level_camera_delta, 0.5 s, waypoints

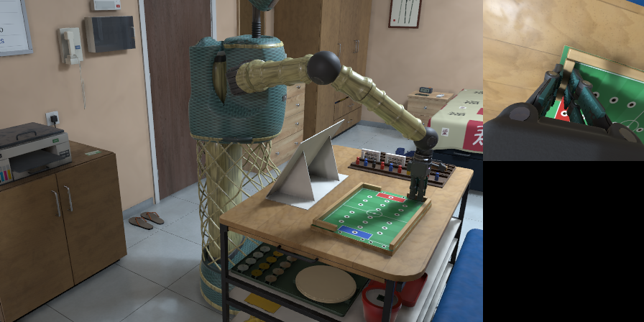R 683 706 1533, 0 100 1, -61 0 -79, 13. Base. Camera 749, 0 34 94, 100 1 0

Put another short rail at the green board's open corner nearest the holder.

R500503500500500500487 B500500500
